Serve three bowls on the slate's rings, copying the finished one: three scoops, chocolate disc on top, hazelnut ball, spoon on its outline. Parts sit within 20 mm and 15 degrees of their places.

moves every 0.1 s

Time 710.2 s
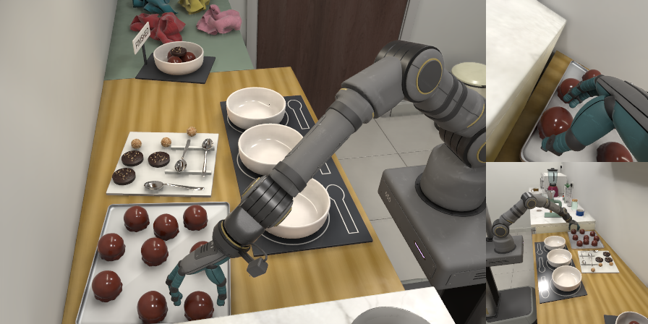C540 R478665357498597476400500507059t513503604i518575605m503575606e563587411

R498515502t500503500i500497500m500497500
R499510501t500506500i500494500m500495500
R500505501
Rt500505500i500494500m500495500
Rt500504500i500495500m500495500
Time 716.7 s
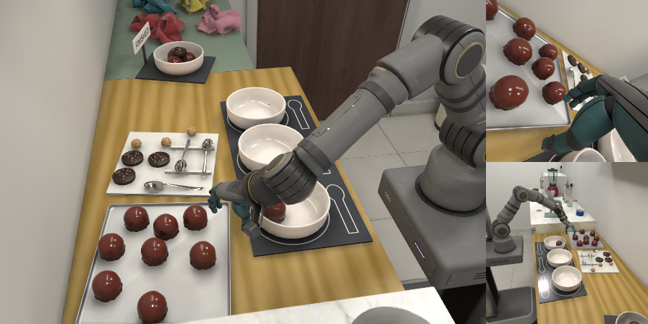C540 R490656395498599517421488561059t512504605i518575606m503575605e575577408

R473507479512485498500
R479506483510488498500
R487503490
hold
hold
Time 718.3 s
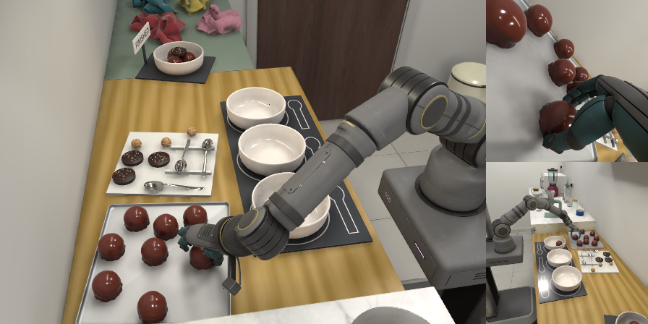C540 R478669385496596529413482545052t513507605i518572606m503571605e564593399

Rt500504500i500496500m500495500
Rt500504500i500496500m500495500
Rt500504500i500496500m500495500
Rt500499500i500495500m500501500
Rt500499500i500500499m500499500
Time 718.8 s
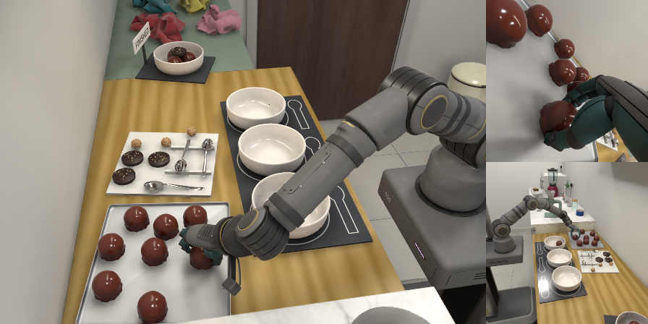C540 R478669385496596529413482545045t513509605i518567606m503567605e563593399

Rt500505500i500498500m500498500
Rt500509499i500497499m500497499
Ri500497500
Ri500496499m500497499
R500495501m500496500
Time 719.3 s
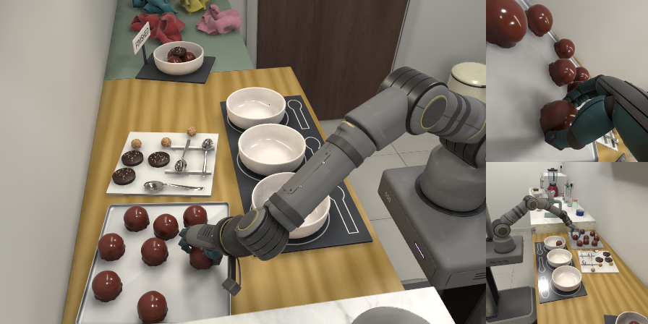C540 R478669385496596529413482545042t513512604i518567605m503566605e563593399

R500487501i500495500
R503476503i500496500
R508465507500501500500
R519461515500503500500
R531463526500505500500
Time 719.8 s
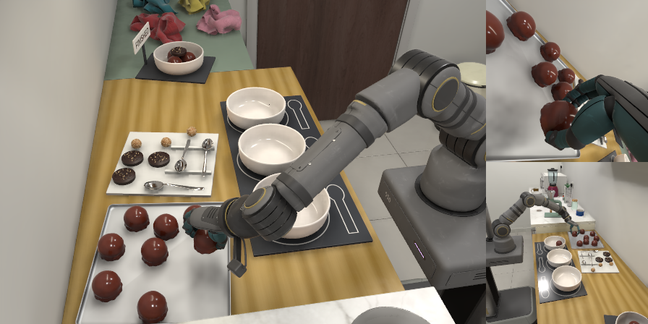C540 R481658387496596529413482547041t513512604i518566605m503565606e567587402

R543471535500506500500
R550479541500507499500
R554486543500507499500
R555491545500508499500
R555496545500508499500
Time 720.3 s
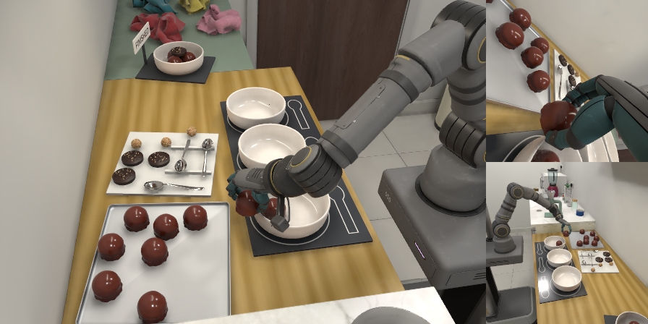C540 R502650403498596529418482554041t513512604i518566605m503565606e583571411

R555500545500508499500
R553509543501508499500
R548519539501507499500
R537530531500506500500
R524536520
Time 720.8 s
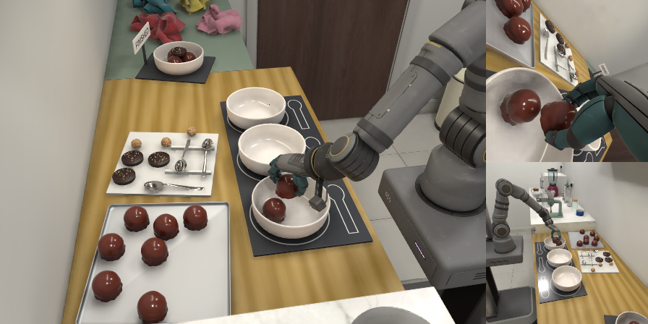C540 R522657419501596529424482562041t513512604i518566605m503565606e596565418

R512536510
R505529504
R501520502500500499500
R500511501
R500506501t500503500i500498500m500498500
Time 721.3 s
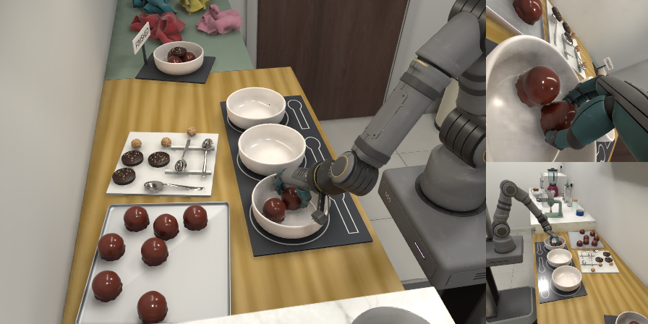C540 R524666420502596529424483563041t513512604i518566605m503565606e591567416

Rt501500500i500499500m500499500
Rt500499500i500501500m500501500
Rt500498500i500502500m500502500
Rt500498500i500503500m500503500
Rt500497500i500503500m500503500
Rt500496500i500504500m500505500
Rt500498500
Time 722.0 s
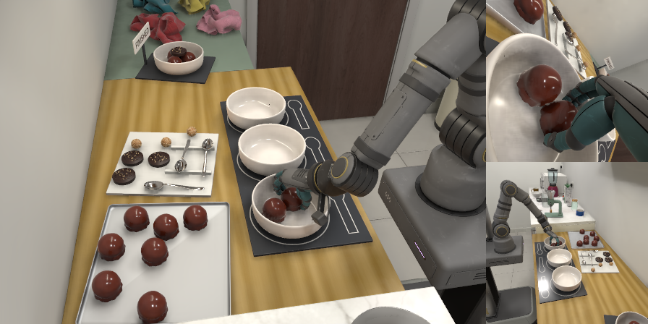C540 R524667420502596529424483563049t513508604i518570605m503569606e591567416

hold
hold
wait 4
R499492500
R499482500
R495470498500498501500
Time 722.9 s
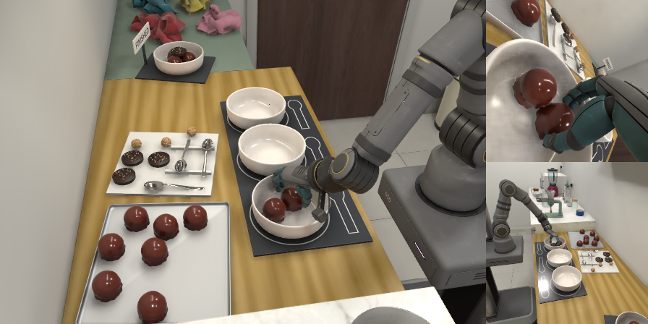C540 R524664420502596529424483563052t513507604i518572605m503572606e592566416

R490463496500495501500
R481465491499489502500
R473472487499483503500t500498500i500502500m500502499
R467481484498478504500t500497500i500503500m500503499
R464488482498476505500t500497500
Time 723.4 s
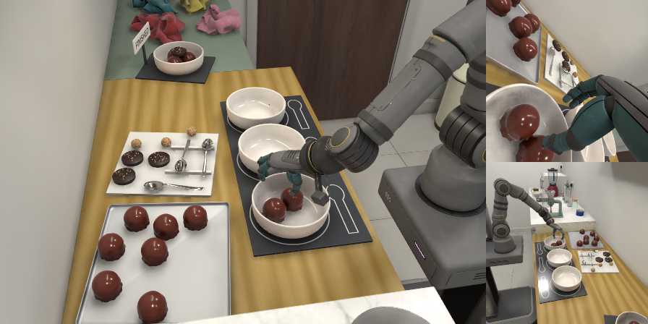C540 R516653416494596528415481549055t513506604i518573605m503574605e598564419

R463493481497476505500
R462496481497476505500
R461499481497476504500
R461501481496476504500
R461502481496476504500
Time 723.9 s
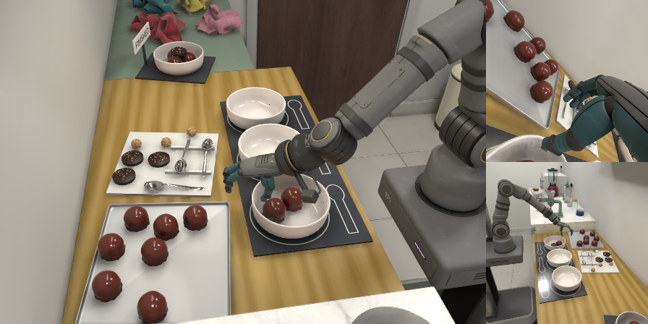C540 R498651407479596518404476516058t513504604i518575605m503575605e594566419

R461502481495476504500
R460502481495475503500
R461502481495475503500
R461503481495476502500
R462504481495476501500
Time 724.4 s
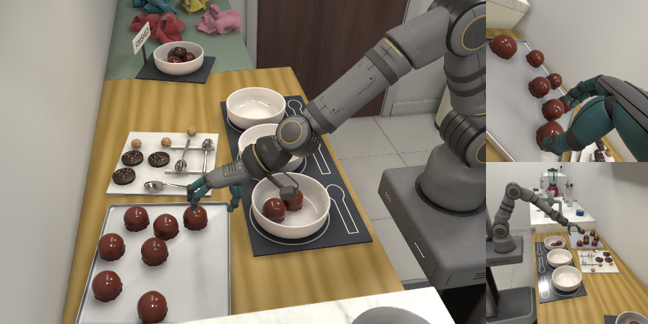C540 R481652399471596504405472484058t513504604i518575605m503575605e584569419

R461504481495476501500
R460502481494476502500
R459501482494476502500
R460502484493478502500
R467507487494482501500
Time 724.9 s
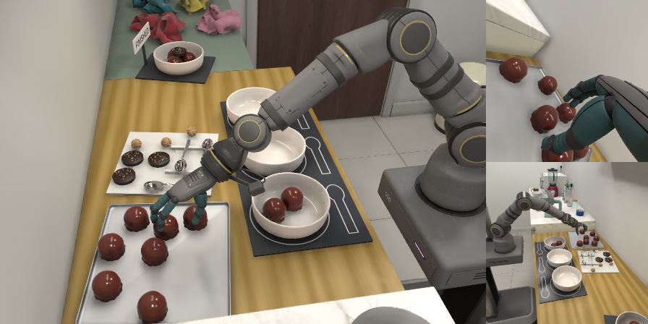C540 R467654391471595489415470457058t513504604i518575605m503575605e567581433

R475511491496488501500
R486509495497493501500
R493505498
hold
hold
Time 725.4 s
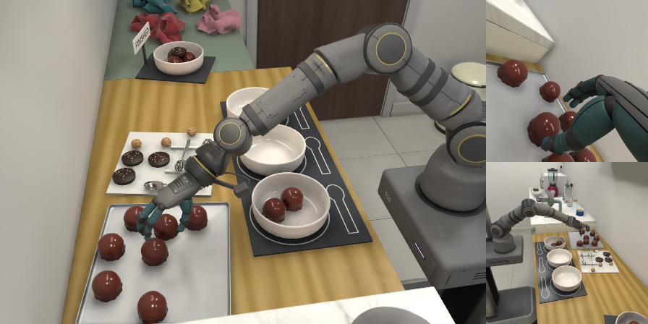C540 R461657389472594482420467449058t513504604i518575605m503575605e560590438

hold
hold
R494507499
R489515498
R484524497501500499500
R484527497
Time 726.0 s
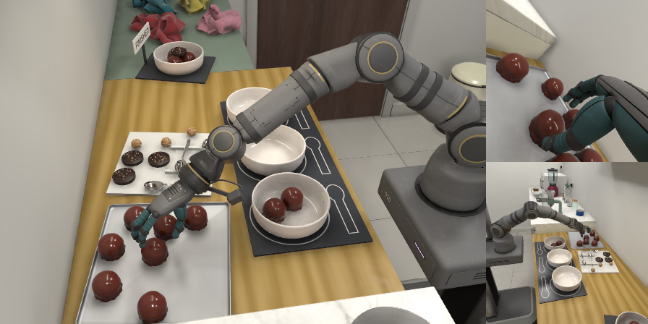C540 R457662388473595482420468449058t513504604i518575605m503575605e557593437

R488525498
R493520499t500504500i500497500m500497500
R497513500t500506500i500495500m500495500
Ri500495500
Rt500505500i500495500m500495500
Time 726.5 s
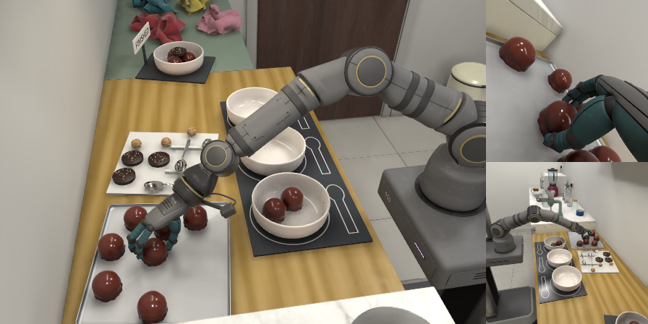C540 R455669388473595483420468449049t513509604i518570605m503571605e554600435

Rt500505500i500495500m500495500
Rt500505500i500495500m500495500
Rt500499500i499500500m500495500
Rt500502500i500499500m501500500
Rt500507500i500496500m500499500
hold
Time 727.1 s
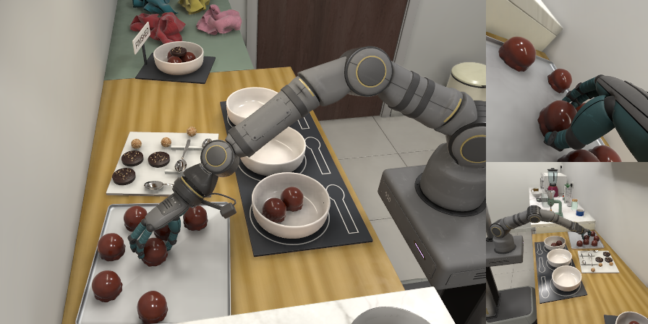C540 R455669388473595483420468449044t513511605i518567605m504567605e554600436

Rt500508500i500495500m500498500
Rt500507499m500497499
Ri500494499
R500495500
R500487500
R506477502500499500500
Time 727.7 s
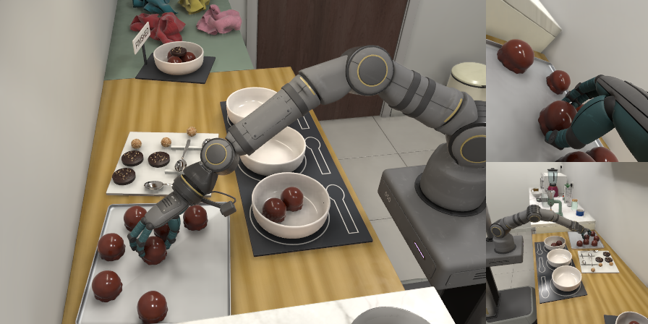C540 R455667387473595483420468449041t513512604i518565605m503566605e554599435

R516469505501497499500
R531467510501495498500
R547470514502492497500
R558476518503490496500
R565482519503488496500t501507500i499496500
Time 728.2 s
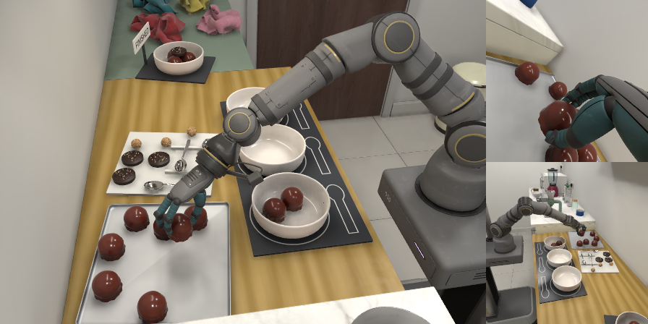C540 R471655392477596483424472441041t513512604i518565605m503566604e564586441

R567487520504488496500
R568490520504488496500
R569491520504488495500
R569492520504488495500
R569494520504488495500
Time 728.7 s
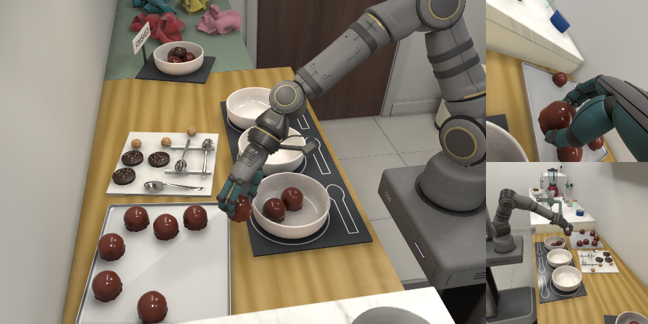C540 R499650400485598485433479428041t513512605i517566606m503566605e584574450

R569497520504488496500
R566506519504488496500e547484497
R561517517504488496500e537491500
R548528513503491496500e521499507
R531535509e504507517
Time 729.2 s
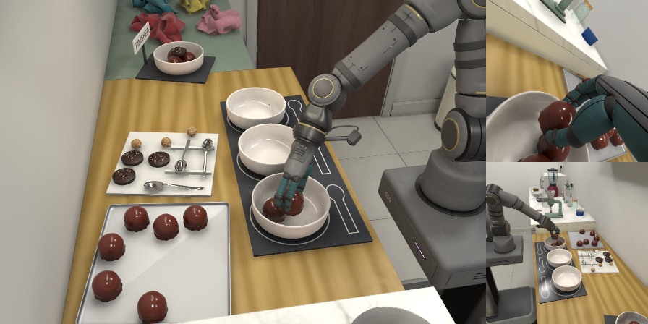C540 R524656407491599489444486418041t513513605i517566606m503566605e602569451

R517534505e492511521
R507529502e487512519
R503520501500499500500e489509513
R500512500e492506507
Rt500503500i500498500m500499501e496503503
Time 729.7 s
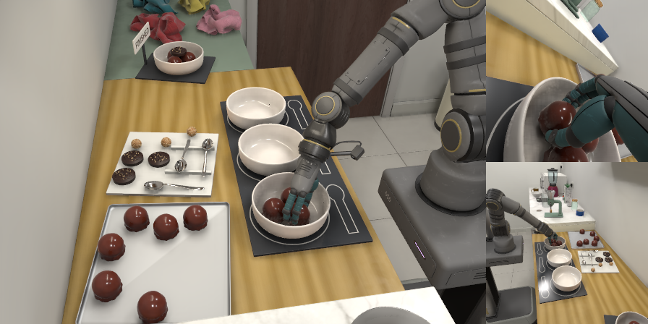C540 R526665408492599488445486418041t513513605i517566606m503566605e598573458

R499503500t499500500i500499500m500499500
R500501500t500499500i500501500m500501500
Rt500499500i500502500m500502500
Rt500498500i500503500m500503500
Rt500497500i500503500m500503500
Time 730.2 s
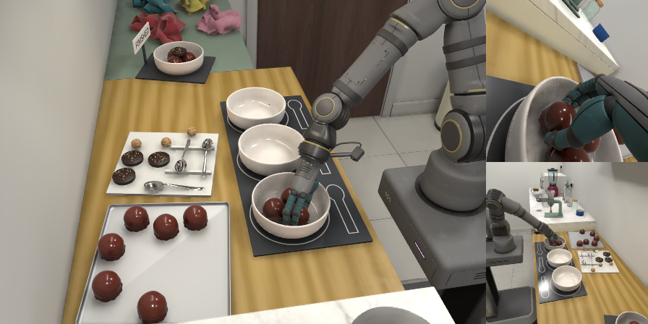C540 R526666408492599488445486417045t513510605i517568606m503568605e598573458

Rt500495500i500505500m500505500
Rt500496500m500503500
Rt500498500i500502500
hold
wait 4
R499491500
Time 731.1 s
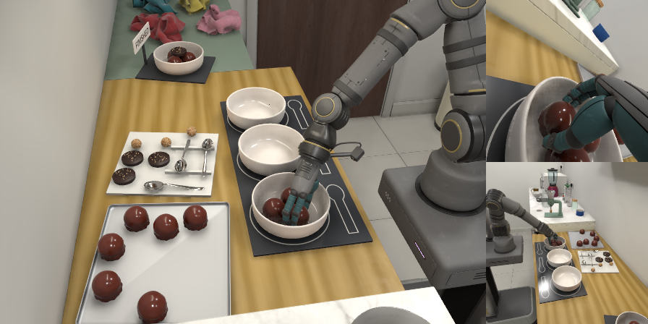C540 R527666408492599488445486417053t513506605i518572606m503572605e598573458

R498482500
R494469496500501500500
R487463491499503499500
R472466480498507498500
R458474471497511496500t500497500i500503500m500504501
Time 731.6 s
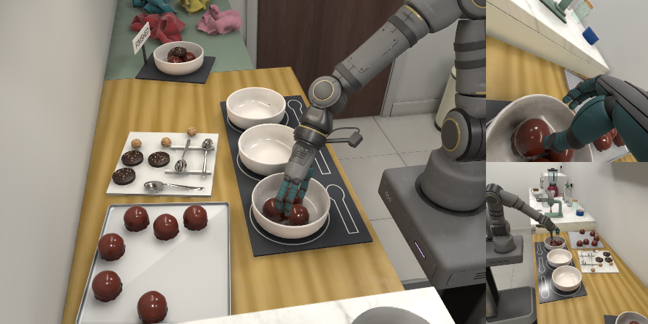C540 R521654404493599488441486420053t513506605i518572606m503572605e601568450

R447486463496514496500
R443496460495515496500m500503500
R442503459495515497500
R441508459495515497500
R441510459495516497500
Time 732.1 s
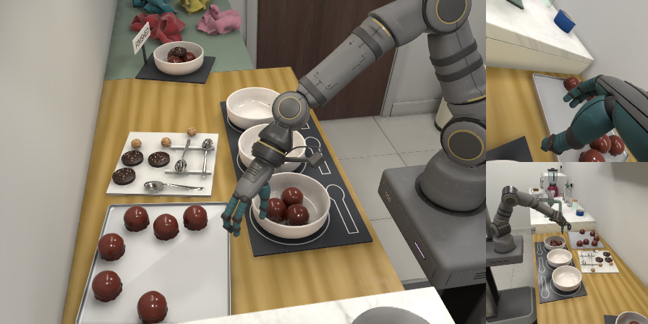C540 R498652388496598482425485435059t513504605i518575606m503575605e583572442

R441511458494516497500
R442511458494516498500
R442510459495516498500
R443510460495516499500
R445510462495515499500
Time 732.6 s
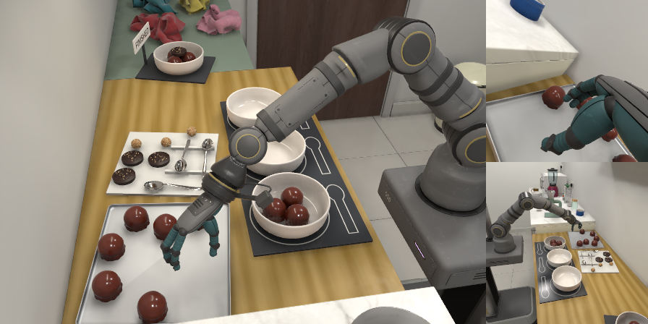C540 R474656371495597475412484455059t513503605i518575606m503575605e565582427

R453509467495513500500
R463507474496510500500
R477505484
hold
hold
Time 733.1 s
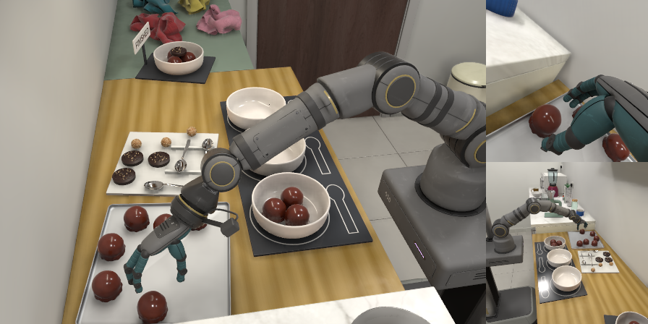C540 R462658362493596472408483465059t513503605i518575606m503575605e557594414

hold
hold
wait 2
R496506496500501500500
R493513491
R490521488
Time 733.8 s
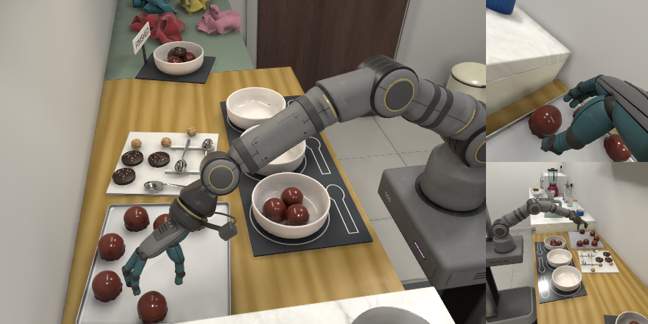C540 R461660361493596472408483466059t513503605i518575606m503575605e556596413

R491524488
R493522492
R496518496i500499500m500497500
R498511499t500502500i500496500m500495500
R500506500m500495500
